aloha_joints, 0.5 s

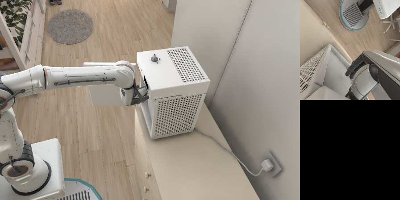R joints -9 5 102 5 63 155, 664 154 229, 81 31 -50, -57 16 -81, 92, tips 22 -36 167, 29 77 178, 6 77 178, -18 78 173, -39 80 155. Torso joints 583. Camera 385 -548 1031, 26 62 -74, 94 -34 5
[-0.149, 0.082, 1.782, 0.088, 1.094, 2.697, 0.67, 0.022, -0.036, 0.167, 0.029, 0.077, 0.178, 0.006, 0.077, 0.178, -0.018, 0.078, 0.173, -0.039, 0.080, 0.155, 0.583]

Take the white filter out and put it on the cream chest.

[-0.149, 0.083, 1.802, 0.104, 1.065, 2.695, 0.67, 0.022, -0.036, 0.167, 0.029, 0.077, 0.178, 0.005, 0.077, 0.177, -0.018, 0.078, 0.172, -0.039, 0.080, 0.155, 0.583]
